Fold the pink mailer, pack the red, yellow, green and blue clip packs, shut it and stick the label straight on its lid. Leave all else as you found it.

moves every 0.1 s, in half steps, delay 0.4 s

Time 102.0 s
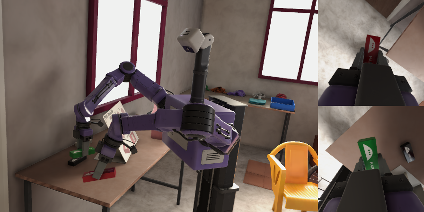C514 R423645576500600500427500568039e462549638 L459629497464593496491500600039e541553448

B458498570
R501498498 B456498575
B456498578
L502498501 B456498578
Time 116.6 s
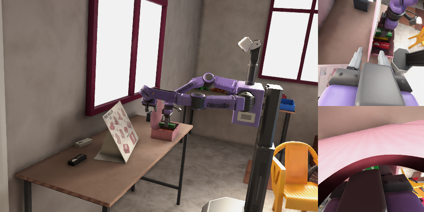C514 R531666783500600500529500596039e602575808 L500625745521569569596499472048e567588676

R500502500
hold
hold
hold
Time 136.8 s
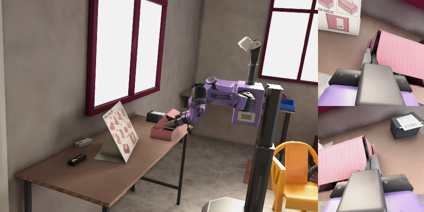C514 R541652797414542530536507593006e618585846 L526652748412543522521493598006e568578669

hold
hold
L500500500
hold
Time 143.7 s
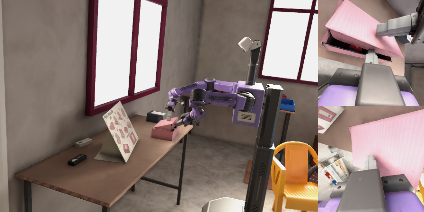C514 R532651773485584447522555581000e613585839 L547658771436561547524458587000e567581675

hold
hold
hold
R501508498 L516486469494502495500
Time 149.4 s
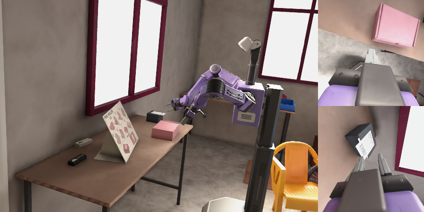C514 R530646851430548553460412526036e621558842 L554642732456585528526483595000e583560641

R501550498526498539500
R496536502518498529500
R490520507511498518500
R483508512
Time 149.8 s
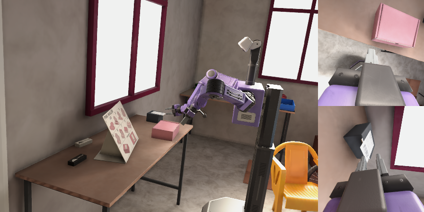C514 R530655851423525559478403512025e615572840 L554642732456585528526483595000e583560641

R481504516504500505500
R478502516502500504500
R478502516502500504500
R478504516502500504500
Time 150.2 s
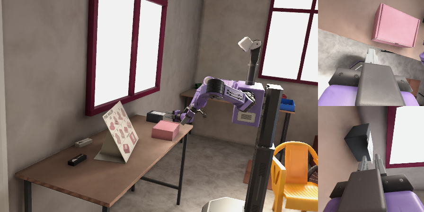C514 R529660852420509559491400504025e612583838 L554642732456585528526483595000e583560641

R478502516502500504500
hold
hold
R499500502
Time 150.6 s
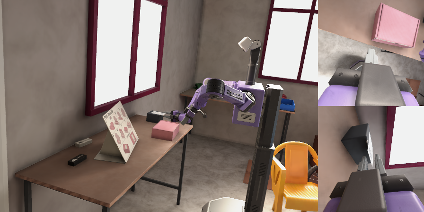C514 R525661855420506560494400502025e611586836 L554642732456585528526483595000e583560641

R500500500500500500495
hold
R500500500500500500495
hold
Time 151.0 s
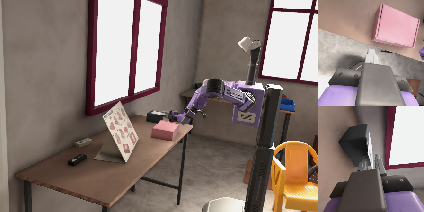C514 R523661856420505560495400502025e611587836 L554642732456585528526483595000e583560641

R500500500500500500495
hold
R500500500500500500497
hold
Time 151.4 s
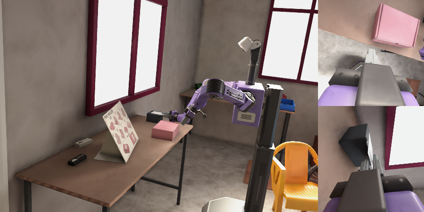C514 R523661856420505560495400502015e611587835 L554642732456585528526483595000e583560641

R500498500500500500497
hold
hold
R502486501498500493500
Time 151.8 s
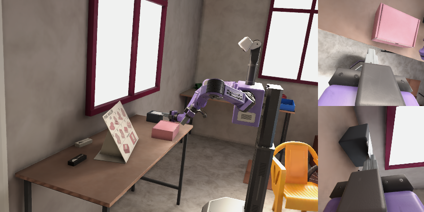C514 R523661856420505560495400502002e611587835 L554642732456585528526483595000e583560641

R500470500494500488500
R500456500495500486500
R500452500496500489500
R503450500498500493500
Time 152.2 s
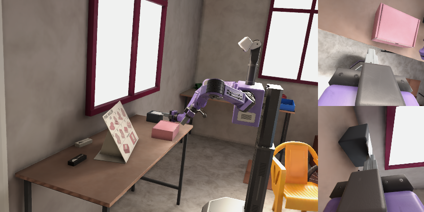C514 R523660856420506559494400502000e611586836 L554642732456585528526483595000e583560641

R503450500
R508450496
R510450493
R514452488
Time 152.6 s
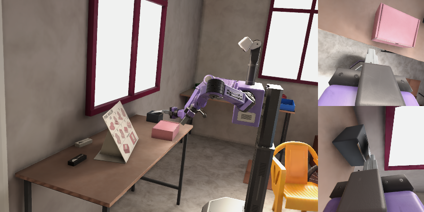C514 R523654856420512559488401505000e612579837 L554642732456585528526483595000e583560641

R515454486
R512468491
hold
hold
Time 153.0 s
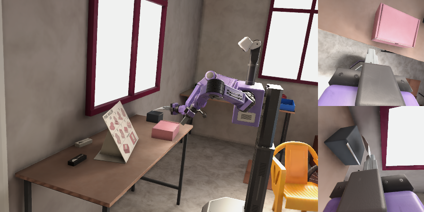C514 R525645855420513559487401505000e615569839 L554642732456585528526483595000e583560641

hold
hold
R517496448 L470494530496524502500
R531492396 L443490559492548501500
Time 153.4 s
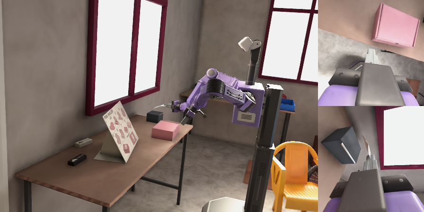C514 R526641854420513559487401505000e616566839 L554642732456585528526483595000e583560641

R541490353497498500500 L425486579489568502500e471492556
R543492342 L427488580486576502512e468506553
R543496337497496500500 L435488573488578503500
R544500335498494499500 L443490569488580503500
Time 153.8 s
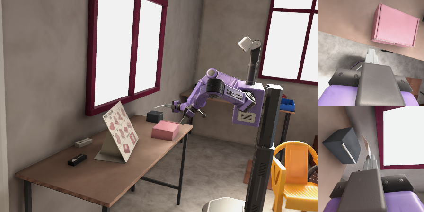C514 R528640847420513559487401505000e616565838 L550642736458586530536485592000e582559643

R539506334498492496500e465524441 L446490565488580503500
R538512333499490492500e464530435 L447492563488580503500
R532516334498488489500e466530429 L449492562489580504500
R527514335498488486500e467528420 L449492562490580503500
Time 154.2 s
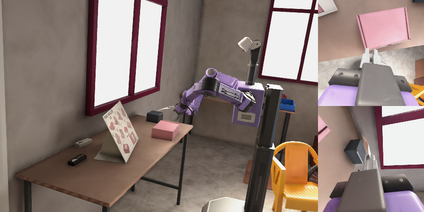C514 R535639821419514557487401507000e611565831 L539640748473588538572492569012e577561652

R515508341498490489500e471530416 L447490560490580503500
R502504354499494492500e476526412 L443490562489580504500
R495502394499496494500e483524432 L438488569489576504500
R495500434 L437488570492568504500
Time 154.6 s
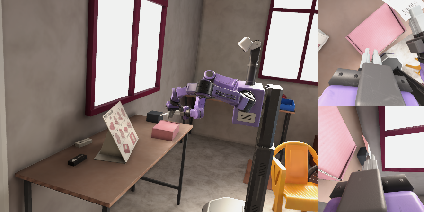C514 R541641793417520552481402507000e605570820 L530639758489591540595497531012e571568663

R497500470 L452490557493550502500
L470496537496530502500
L485496516498514503500
hold
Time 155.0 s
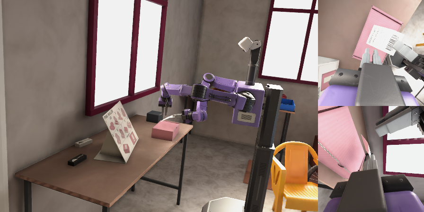C514 R541642773417523550477403506000e602574808 L520637769505593536599499487012e567576683

hold
hold
hold
hold
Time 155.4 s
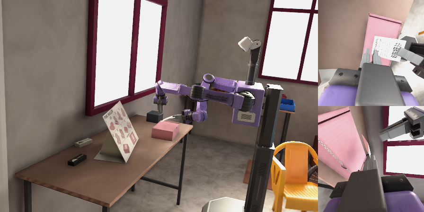C514 R541642772416523550477403506000e602574807 L516636774510594533596499473012e568579695

L500500500
L501500498
L503500500
hold
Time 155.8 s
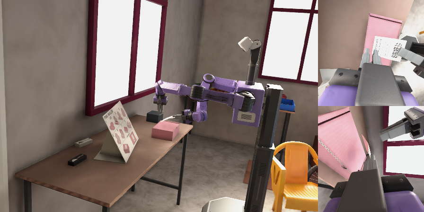C514 R541642772416523550477403507000e602574807 L516636774509594533596500474012e568579695

hold
hold
R495510506 L504514508
R492520514500500497500 L510530517
R487528520 L514544525
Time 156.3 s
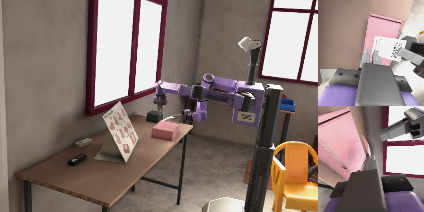C514 R541642772416523550477403507000e602574807 L516636774509594533596500474012e568578694

R486530522499500494500 L514548528
R490532520498500493500 L514548528
R494534515497500490500 L514548525
R500536510498500489500e500516510 L514546525
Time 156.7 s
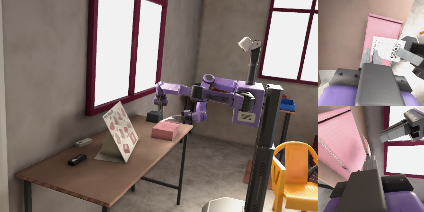C514 R539644774417524550476403507000e602575807 L518640776509594533596500474012e569580696

R504540505496500485500 L514546525
R510542500494500478500 L514546528
R511540498492500474500 L514546525
R510528497494500478500 L511544518
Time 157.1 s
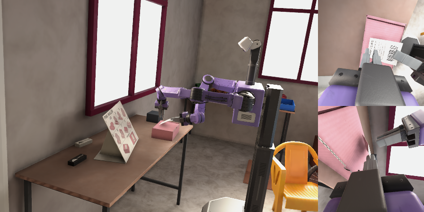C514 R538650777418529549471404508000e602577808 L520648780509594533596500474012e570584700

L508542509
R501506498 L505534504
L503528500e502520501
L501520498
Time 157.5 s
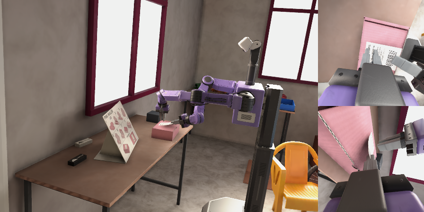C514 R539656777422539548461409511000e602579809 L522655784509594533596500474012e571587703

L500514500
hold
L500514500
hold
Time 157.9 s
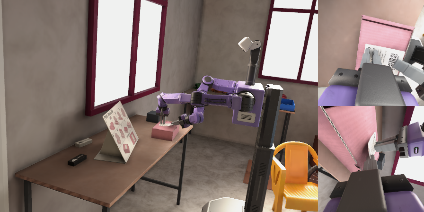C514 R540657777423542548458410512000e602579810 L523660785509594533596500474012e571591705

hold
R501500498500500500512
hold
hold
hold
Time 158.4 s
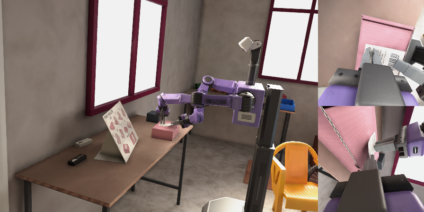C514 R540657777423542548458410512000e602579810 L523660785509594533597500474012e571591705

hold
hold
R499502502498500493500
R504504501495500484500
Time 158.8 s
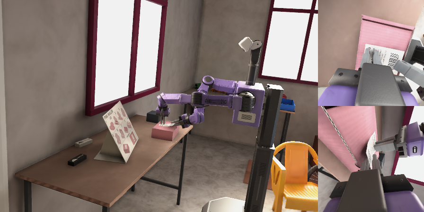C514 R540657776423542548458410511012e602579810 L523660785509594533597500474012e571591705

R508504499494500475500
R512504497492500471500e507486528
R512504497491500468500e507490528
R512504497491500468500e507492528
R522498494494500475500
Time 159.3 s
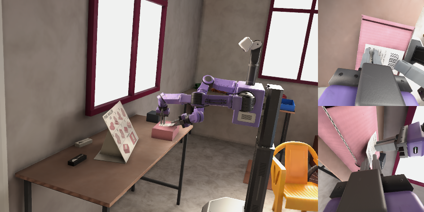C514 R541657776426548547452413513012e602577811 L523660785509594533597501474012e571591705

R543488490
R560474483
R569464482500500503500e507460498
R569456482502500507500e506460492
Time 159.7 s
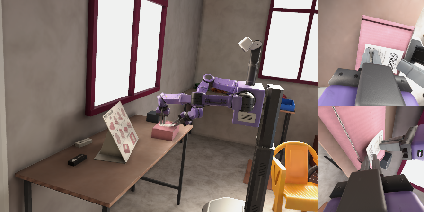C514 R543658776435561545439422517012e603576815 L523660785509594533597500474012e571591705

R568454483503500510500e506458485
R555460486503500510500e506460482
R533476492e504476485
hold
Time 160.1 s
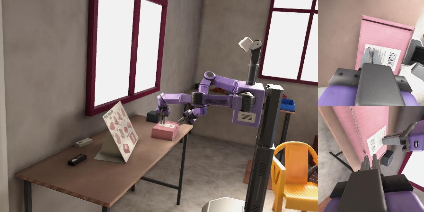C514 R555652772436563544437424517012e604570815 L523660785509594533597501474012e571591705

hold
hold
hold
hold
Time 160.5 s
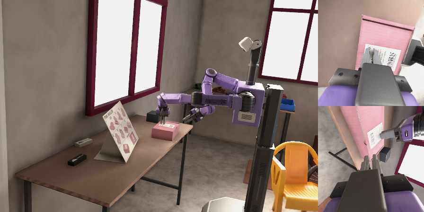C514 R562647770433559545441421516012e605565813 L523660785508594533597501474012e571591705

hold
R494502501
hold
hold
R497502500
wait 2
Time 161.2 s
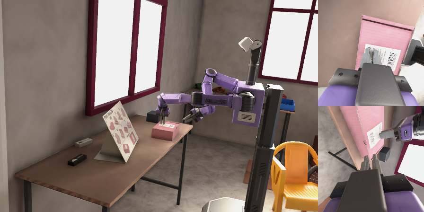C514 R562647770433559545441421516012e605565813 L523660785509594533597501474012e571591705

L500494500
L501476498
L511464496
L526460492
L544478488
L554500485e486480445
L543524490e493498460
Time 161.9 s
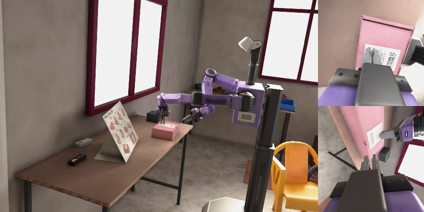C514 R561647771433559545441421516012e605565813 L523660785509594533596500474012e571590704

L523536492e496514482
L510536497e500520497
L503530500
L502520501
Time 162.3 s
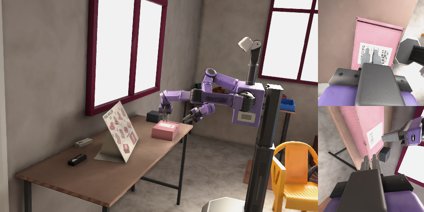C514 R561647770433559545441421516012e605565813 L529656783509594533597500474012e568585695

L500508500
L500492500
L503476500
L511464496
